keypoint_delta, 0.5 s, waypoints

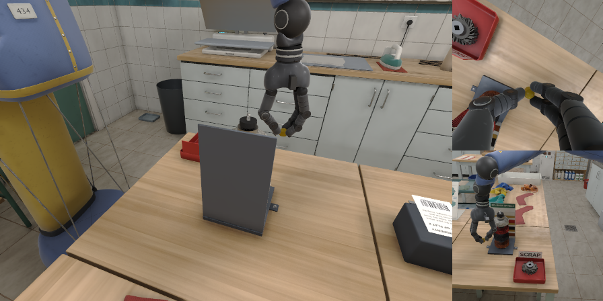R 159 293 572, 7 100 0, 99 -6 9, 8, tips 0 -16 176, 15 14 178, -15 15 177. Camera 460, 1 54 84, 100 -1 0

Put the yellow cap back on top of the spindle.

R423392441506499500490500499t500507498i500495499m500494498
